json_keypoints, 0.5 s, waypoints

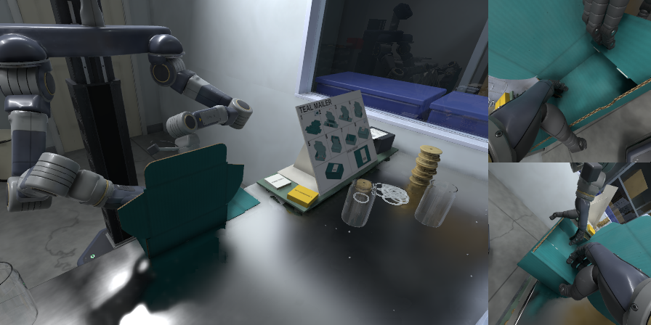R 498 -101 812, 17 15 -97, -1 99 15, 45, tips 15 17 125, 21 78 126, 4 76 126, -12 76 122, -28 77 109. L 454 71 770, -13 1 -99, -99 5 13, 96, tips 15 14 120, 21 -110 121, 4 -113 119, -13 -108 121, -28 -106 101. Base. Camera 1018 -271 1275, -63 60 -49, 67 74 5
{"right": {"points": [477.4, -119.2, 929.2, 498.0, -133.5, 807.4, 497.6, -69.2, 817.1], "thumb": [14.5, 16.8, 124.7], "index": [20.8, 77.8, 125.5], "middle": [4.1, 75.9, 125.7], "ring": [-12.5, 75.5, 121.8], "little": [-27.5, 77.5, 109.0]}, "left": {"points": [468.7, 69.9, 888.7, 396.2, 74.1, 777.0, 511.1, 68.2, 762.4], "thumb": [15.2, 14.3, 120.1], "index": [20.8, -109.8, 121.0], "middle": [3.7, -113.0, 119.4], "ring": [-13.1, -108.5, 120.5], "little": [-27.6, -105.8, 101.2]}, "base": [0.0, 0.0, 0.000]}

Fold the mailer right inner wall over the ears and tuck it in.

{"right": {"points": [472.6, -109.9, 921.5, 497.2, -132.3, 802.3, 497.4, -71.7, 806.4], "thumb": [15.8, 20.1, 123.7], "index": [21.3, 74.9, 124.7], "middle": [4.1, 75.7, 125.8], "little": [-27.6, 77.5, 109.0]}, "left": {"points": [470.8, 70.5, 877.0, 393.6, 75.1, 768.6, 507.2, 68.9, 748.9], "thumb": [15.0, 14.0, 120.2], "index": [20.9, -110.2, 121.1], "middle": [3.4, -112.6, 121.7], "ring": [-12.7, -108.8, 120.8]}, "base": [-0.8, 0.0, 0.000]}
